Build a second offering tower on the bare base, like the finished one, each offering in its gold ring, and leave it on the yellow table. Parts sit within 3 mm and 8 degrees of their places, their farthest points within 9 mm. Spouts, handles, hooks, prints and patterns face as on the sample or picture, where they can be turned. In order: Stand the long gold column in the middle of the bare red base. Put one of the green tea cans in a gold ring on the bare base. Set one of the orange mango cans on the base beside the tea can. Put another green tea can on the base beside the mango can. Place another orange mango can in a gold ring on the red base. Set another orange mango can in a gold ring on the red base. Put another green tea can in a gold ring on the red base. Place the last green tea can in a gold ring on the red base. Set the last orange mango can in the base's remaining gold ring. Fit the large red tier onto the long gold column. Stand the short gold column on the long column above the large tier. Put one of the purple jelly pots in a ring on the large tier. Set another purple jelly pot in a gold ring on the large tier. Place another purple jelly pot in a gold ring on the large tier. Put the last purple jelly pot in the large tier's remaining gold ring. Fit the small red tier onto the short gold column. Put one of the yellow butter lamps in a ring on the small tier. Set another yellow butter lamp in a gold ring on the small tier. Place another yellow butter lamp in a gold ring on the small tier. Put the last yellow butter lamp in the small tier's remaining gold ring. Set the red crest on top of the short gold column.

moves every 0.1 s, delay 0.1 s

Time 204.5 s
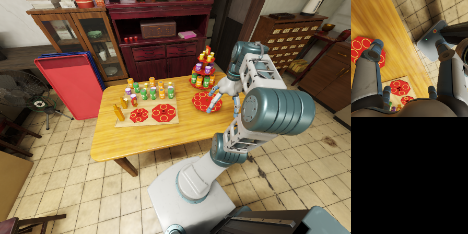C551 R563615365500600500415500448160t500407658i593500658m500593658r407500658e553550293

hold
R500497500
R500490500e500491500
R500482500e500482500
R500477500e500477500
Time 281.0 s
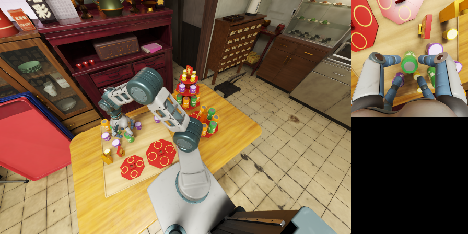C551 R420670354500600500421500562065t500458658i542500657m500542658r458500658e476564333

R500514500
R500513500t500502499i497500499m500496499r504500499
R500510499t500506499i491500498m500491498r509500498
R500506500t500502499i497500499m500496499r504500499
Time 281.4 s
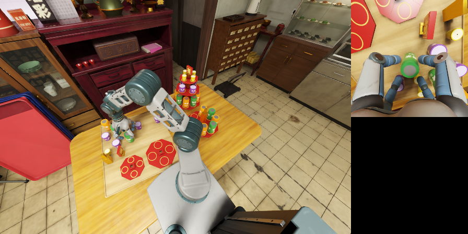C551 R420675354500600500421500562064t500458657i542500657m500542657r458500658e474566334

Rt500505499i493500498m500492498r508500498
Rt500498501i503500501m500504501r496500501
Rt500502501i498500501m500498501r502500501
Rt500503501i499500502m500503501r502500501
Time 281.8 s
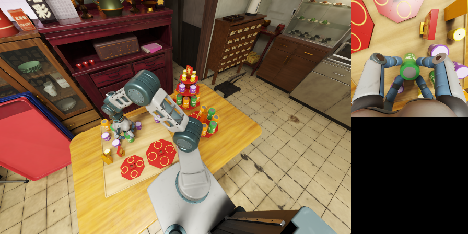C551 R420677354500600500421500562054t500463656i536500656m500535656r465500656e473567335

hold
Rt500505500i496500500r504500500
Rt500505500i495500500r504500500
Rt500505500i499500500r499500500
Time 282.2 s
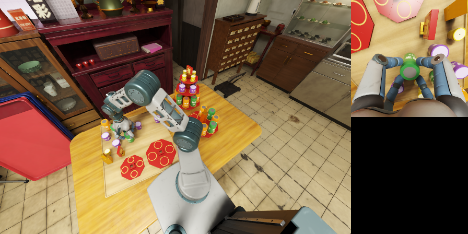C551 R420677354500600500421500562053t500466657i535500658m500538657r466500657e473567335

Rt500502499i496500499m500496499r504500499
Rt500505497i490500496m500490497r511500496
Rt500508496i484500494m500485495r517500494
Ri484500494
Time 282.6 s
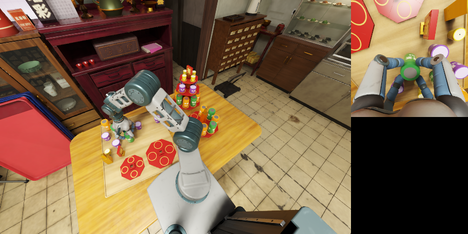C551 R420677354500600500421500562048t500469657i534500657m500536657r467500657e473567335

Rm500487496r516500494
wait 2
R501496500
R504491501e509499500
R512485505
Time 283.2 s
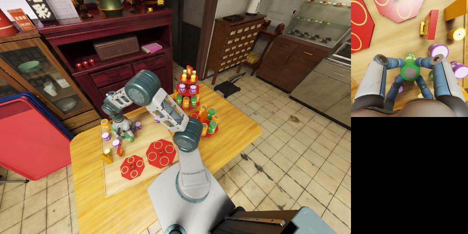C551 R421676354500600500421500562047t500469656i533500657m500535656r468500657e474566334

R522480510500501501500
R535478515500503500500
R544479518500506500500
R550481521500509500500
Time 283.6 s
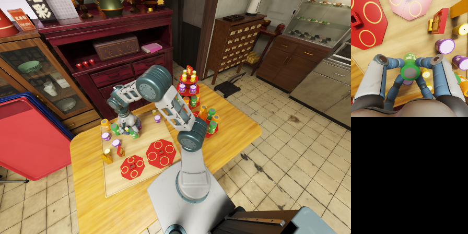C551 R432668359500600500423500564047t500469656i533500657m500535656r468500657e484562335

R551484522500512500500
R552486522500514499500
R552488522499517499500
R552489522499518499500
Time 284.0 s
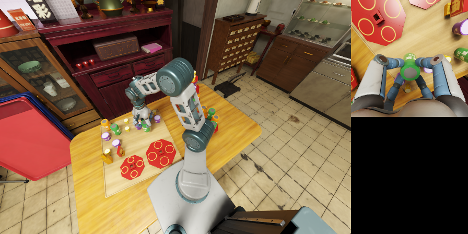C551 R453662368500600500436499577047t500469656i533500657m500535656r468500657e501556335

R552489523500518500500
R552490522500518500500
R553490522500518499500
R552491522500518499500
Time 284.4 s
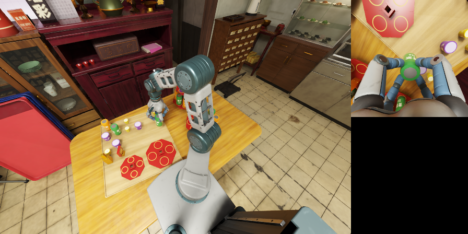C551 R475657378499600500459500591047t500469656i533500657m500535656r468500657e515553334

R552491522500518500500
R553492522500518500500
R553492523500518499500e525501501
R552493523500518499500
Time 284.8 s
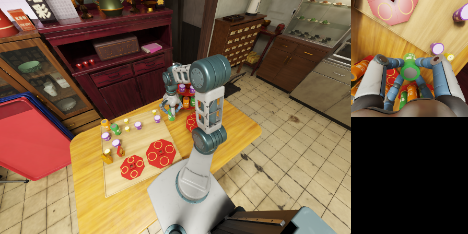C551 R497654388499600500484500599047t500469656i533500657m500535656r468500657e527552333

R552494522500518500500
R552495522500518500500
R552497522500518499500
R552499522501517499500
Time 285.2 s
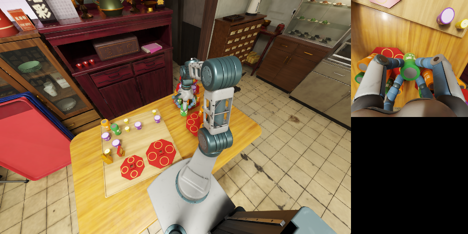C551 R519652397499600500510501599047t500469656i533500657m500535656r468500657e536553335

R549503521501516500500
R539508517500514500500
R527515512500511500500
R512525506501508499500
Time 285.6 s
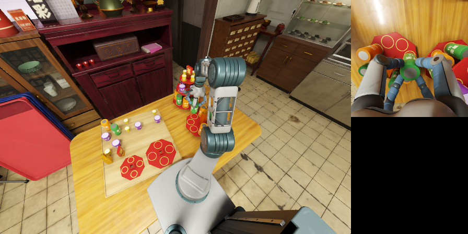C551 R537654405499600499532501595047t500469656i533500657m500535656r468500657e542556341

R504531501501505499500
R500527499
R499518499
R499507500
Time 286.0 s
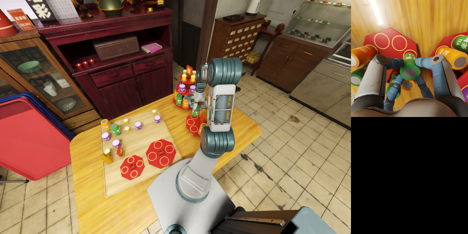C551 R540666406500600500538500592047t500469656i533500657m500535656r468500657e543559347

R499502500500500500500
Rt500506498m499487496r516499493
hold
hold
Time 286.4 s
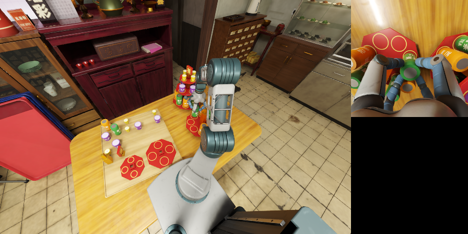C551 R539667406500600500538500592047t500469656i533500657m500535656r468500657e543560348

R500502500
R500506500
R499507500
R499506500
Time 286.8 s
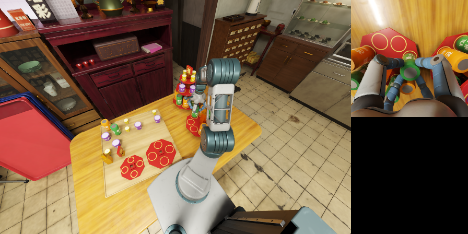C551 R539669406500600500538500592047t500469656i533500657m500535657r468500657e542560349

R500504500
R500503500t500505499i488499496m499491497r512499496
R500502499t500502500i496500499m500497499r504500499
Rt500499500i501500500m500501500r499500500
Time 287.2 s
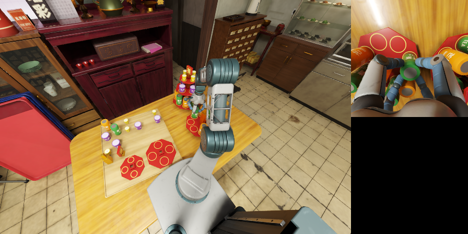C551 R539671406500600500538500592047t500469657i533500657m500535657r468500657e542561350

R500500500t500497500i503500500m500503500r497500500
Rt500497500i503500500m500503500r497500500
hold
Rt500498500i502500500m500499500r498500500
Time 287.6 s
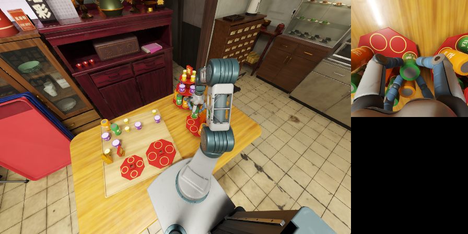C551 R539671406500600500538500592054t500466657i536500657m500538657r464500657e542561350

Rt500497500m500499500r498500500
Rt500497500
Ri501500500m500501501
Rr499500500
Rt500499500
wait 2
R500496500
R500490500
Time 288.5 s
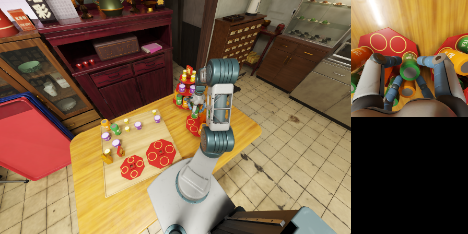C551 R539671406500600500538500592058t500462657i538500657m500539658r462500657e542561350

R500479500
R500470500t500496500i504500500m500504500r496500500e503492484
R497464499500501500500e502491482
R492463498
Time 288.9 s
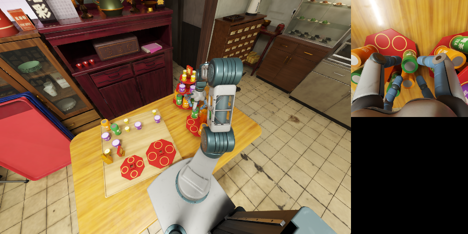C551 R539661406500600500538500592062t500460657i540500658m500540658r460500657e543558346

R477470495500502500500i502500500
R462479491r499500500
R451487488499502500500
R446493487499503500500
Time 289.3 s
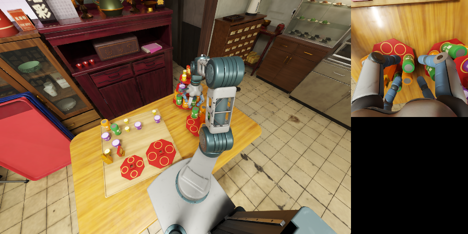C551 R528649403500600501540499592066t500458657i542500658m500542658r458500657e540554339

R444499487500503500500
R444502486500503500500
R444503487500503500500
R444504487499503501500
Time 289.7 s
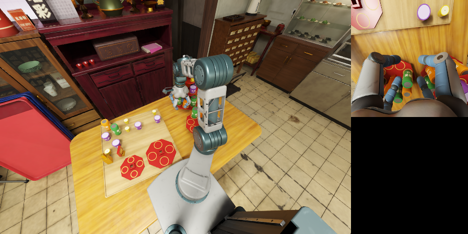C551 R502649397501600500545499589066t500458657i543500658m500542658r458500657e527553337

R444504487500503501500e477503504
R445504486500503500500
R445504486500503500500
R444505487500503501500
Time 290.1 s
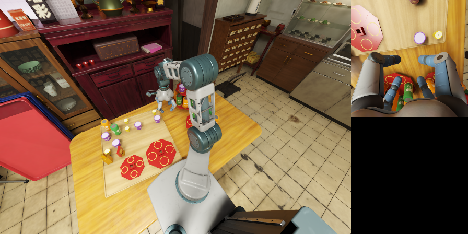C551 R481651392501600500549500587066t500458657i543500658m500542658r458500657e519554338

R444505487500503501500
R445505486500503501500
R444505487500503500500
R444506487500503500500
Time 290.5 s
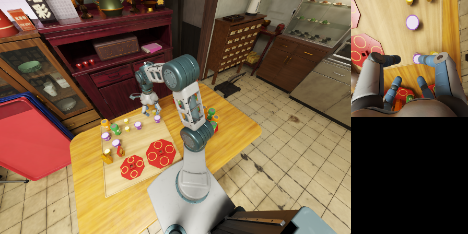C551 R458653386500600500553500585066t500458657i543500658m500542658r458500657e505555340

R445506487500503501500
R445506486500503501500
R445507486500503500500
R445508487500503500500
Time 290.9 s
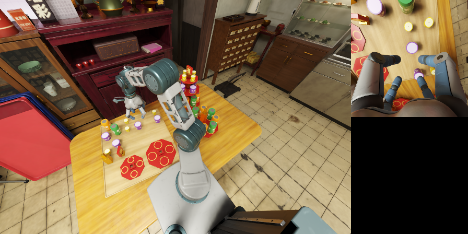C551 R434655380500600499557500582066t500458657i543500658m500542658r458500657e489559341

R445509487501502501500e462518500
R445510487501502501500
R446512486500502501500
R447514487
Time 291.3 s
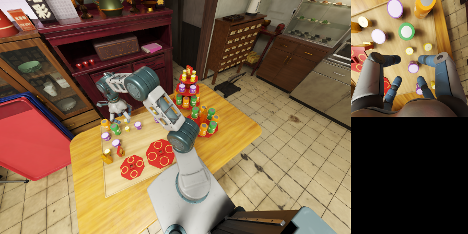C551 R411659374500600500560500580066t500458657i543500658m500542658r458500657e471567341

R454516489501501501500
R463518491
R477516495
R489513498
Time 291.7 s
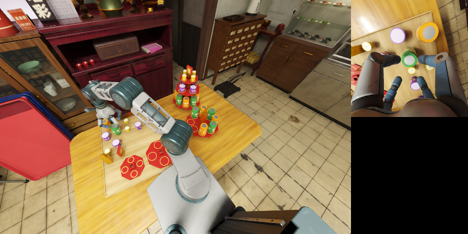C551 R393666369500600500561500579066t500458657i543500658m500542658r458500657e455576339

R497507500
R499502500500500500500
hold
hold
